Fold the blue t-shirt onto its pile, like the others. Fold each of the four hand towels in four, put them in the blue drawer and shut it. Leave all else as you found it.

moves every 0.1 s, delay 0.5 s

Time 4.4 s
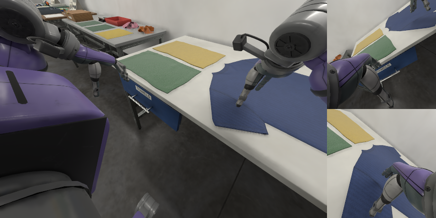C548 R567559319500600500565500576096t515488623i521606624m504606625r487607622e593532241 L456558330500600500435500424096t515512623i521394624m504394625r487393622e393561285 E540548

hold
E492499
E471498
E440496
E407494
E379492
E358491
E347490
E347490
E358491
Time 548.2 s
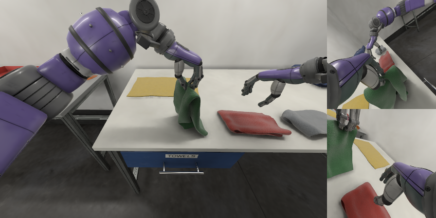C541 R585559335494599513459486590050t515514624i521579625m504580625r487580622e625526239 L520546332515599500401515500004t514460623i522441625m504440625r487446622e433533297 E500540

L483506500
L483507500500500499500
L483507500500500498500e485506493
L483508500499501498500e484504492
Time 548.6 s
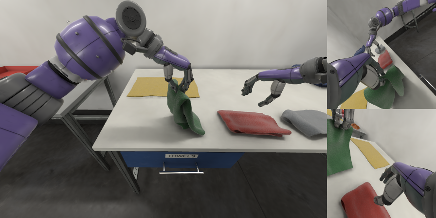C541 R585559335494599513459486590050t515514624i521579625m504580625r487580622e625526239 L512549332516599500401516500004t514460623i522441625m504440625r487446622e426536295 E500540

L483508500499500498500e487507493
L484508500500500498500e487509492
L484508500500500498500
L483508500500500498500
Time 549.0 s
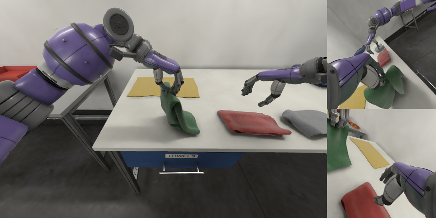C541 R585559335494599513459486590050t515514624i521579625m504580625r487580622e625526239 L506551332517598500402517500004t514460623i522441625m504440625r487446622e422538293 E500540

L483508501500500498500
L483508500
L483508500500500498500
L484508500500500498500
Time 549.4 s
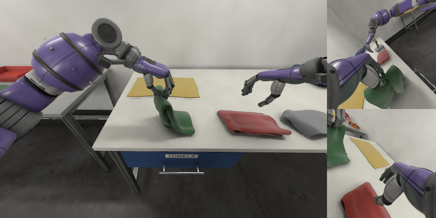C541 R585559335494599513459486590050t515514624i521579625m504580625r487580622e625526239 L499555332521598500402521500004t514460623i522441625m503440625r487446622e416541290 E500540

L484508500500500498500
L483509500500500498500
L483510500499500497500
L483510500500500497500
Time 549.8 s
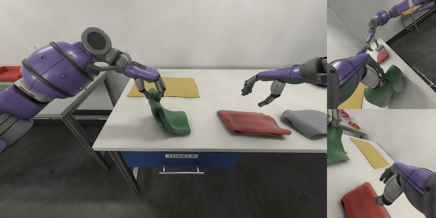C541 R585559335494599513459486590050t515514624i521579625m504580625r487580622e625526239 L491559332523597500403523501004t514460623i522441625m503440625r487446622e409545285 E500540

L484510500500500497500
L483510500500500497500e489504489
L483510501500500497500
L483510500500500497500
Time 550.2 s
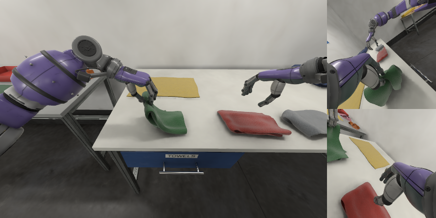C541 R585559335494599513459486590050t515514624i521579625m504580625r487580622e625526239 L485562332526596500404526501004t514460623i522441625m503440625r487446622e406548282 E500540

L483510500500500496500
L483511500500500496500
L483510500500500497500
L484510500499500497500
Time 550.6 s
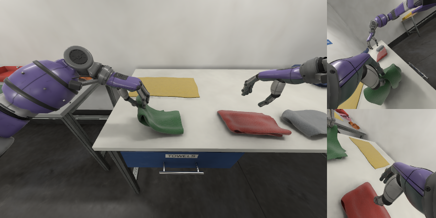C541 R585559335494599513459486590050t515514624i521579625m504580625r487580622e625526239 L477567332531595500405531500004t514460622i522441625m503440625r487446622e401551277 E500540

L485510500499500496500
L484510501500500495500
L484510500500500495500
L485510500500500495500
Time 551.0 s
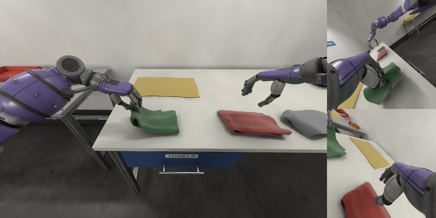C541 R585559335494599513459486590050t515514624i521579625m504580625r487580622e625526239 L470571332537593500407537500004t514460622i522441625m503440625r487446622e397554272 E500540

L485509500500500496500
L485510500500500496500
L485509500500500495500
L486509500500500496500e497502495
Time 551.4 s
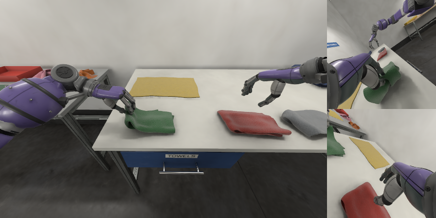C541 R585559335494599513459486590050t515514624i521579625m504580625r487580622e625526239 L463575332542591500409542500004t513459622i522441625m503440625r487446622e395557269 E500540

L488509500500500498500e497500497
L488508500500500498500
L489509500500500498500
L488508500500500497500
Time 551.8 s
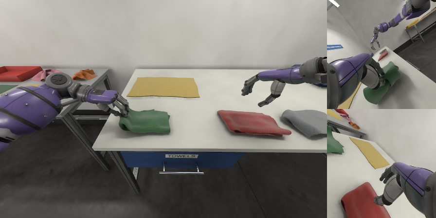C541 R585559335494599513459486590050t515514624i521579625m504580625r487580622e625526239 L457579332548588500412548500004t513459622i522441625m503440625r487446622e394559266 E500540

L489508500
L493505500500500499500
hold
hold
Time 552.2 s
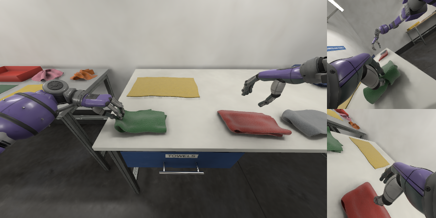C541 R585559335494599513459486590050t515514624i521579625m504580625r487580622e625526239 L452582332552585500415552500004t513459622i522441625m503440625r487446622e393560265 E500540

L506493501
L511486501
L514482500
L513482500
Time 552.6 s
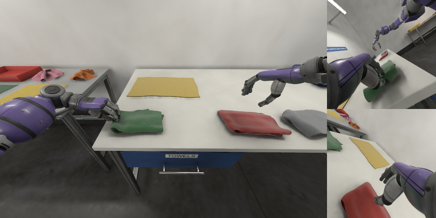C541 R585559335494599513459486590050t515514624i521579625m504580625r487580622e625526239 L448585332554584500416554500004t513459622i522441625m503440625r487445622e394561264 E500540

L513482500
L513482501
L514482501
L514482500500500499500e501493505
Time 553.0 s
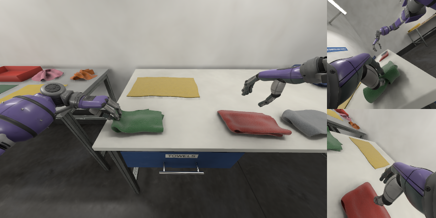C541 R585559335494599513459486590050t515514624i521579625m504580625r487580622e625526239 L450582332554584500416554500004t513459622i522441625m503440625r487446622e394560265 E500540

L515481500500500498500
L517481500500500497500
L519481501500500496500
L519481501500500496500
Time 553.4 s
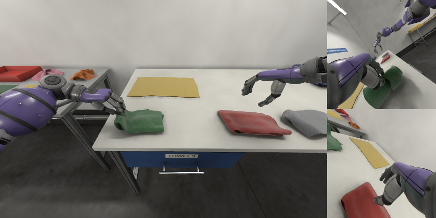C541 R585559335494599513459486590050t515514624i521579625m504580625r487580622e625526239 L457573333554584500416554500004t513459622i522441625m503440625r487446622e394558267 E500540

L519481501500500496500
L519480501500500496500
L519481501500500496500
L519481500500500496500
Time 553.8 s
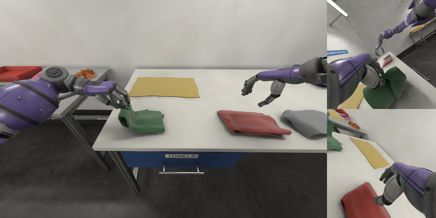C541 R585559335494599513459486590050t515514624i521579625m504580625r487580622e625526239 L464566333556583500417556500004t513459622i522441625m503440625r487446622e396557269 E500540

L519481500500500496500e505495508
L519481501500500496500
L519481501500500496500
L519481500500500496500
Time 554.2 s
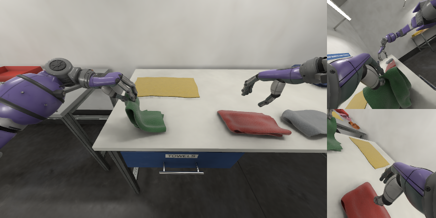C541 R585559335494599513459486590050t515514624i521579625m504580625r487580622e625526239 L471558333560580499420560500004t513459622i522441625m503440625r487446622e398556272 E500540

L520484501500500495500
L522488501500500494500
L523491501500499493500
L523491501500500493500
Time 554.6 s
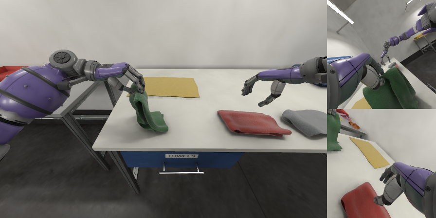C541 R585559335494599513459486590050t515514624i521579625m504580625r487580622e625526239 L480549333565576499424565500004t513459622i522441625m503440626r487446622e402554276 E500540

L522490501500500494500
L523489501501500494500e511501507
L523490501501500493500
L522490501500500493500
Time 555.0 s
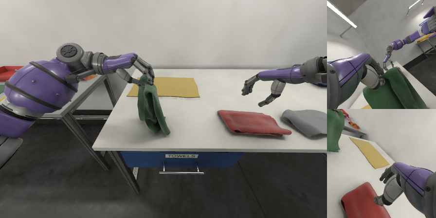C541 R585559335494599513459486590050t515514624i521579625m504580625r487580622e625526239 L490542334570571499429570500004t513459622i522441626m503440626r487446622e406555280 E500540

L522491501499500493500
L523490501500499493500
L523490501500499494500
L522490501500500494500
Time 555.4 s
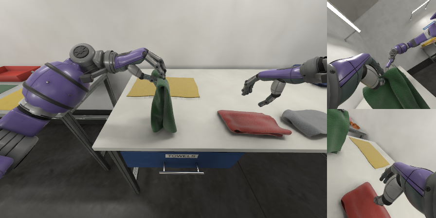C541 R585559335494599513459486590050t515514624i521579625m504580625r487580622e625526239 L500538334576565500435576501003t513459622i522441626m503440626r487446622e411557283 E500540

L521494501500500494500
L520499501500500494500e513506504
L520501500500500495500
L520501500500500495500
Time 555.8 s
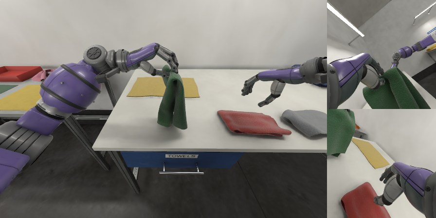C541 R585559335494599513459486590050t515514624i521579625m504580625r487580622e625526239 L508534335582558499442582500003t513459622i522441626m503440626r487446622e416559285 E500540

L519500499500500495500
L519501500500499495500
L519501500500499495500
L520501500500500495500
